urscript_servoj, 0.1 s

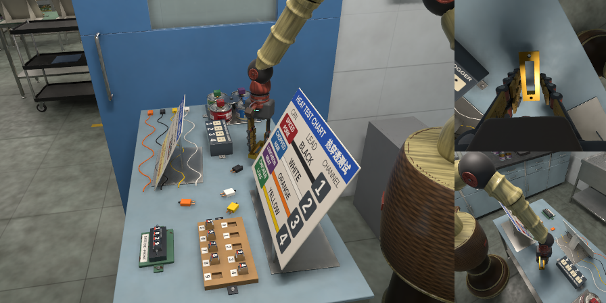R joints 15 38 26 84 1 32 78, 630 -155 914, 0 1 -100, -100 6 0, 37. Torso joints 351. Base. Camera 274 880 1566, 36 -77 -52, -91 -40 -4
servoj([0.2572, 0.6572, 0.4479, 1.4690, 0.0158, 0.5602, 1.3556])
rq_move(183)
set_torso([0.351])
set_base([0.000, 0.000, 0.0000])

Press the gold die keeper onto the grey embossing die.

servoj([0.1863, 0.6016, 0.4431, 1.4876, 0.0107, 0.5313, 1.3694])
rq_move(204)
set_base([0.000, 0.000, -0.0002])
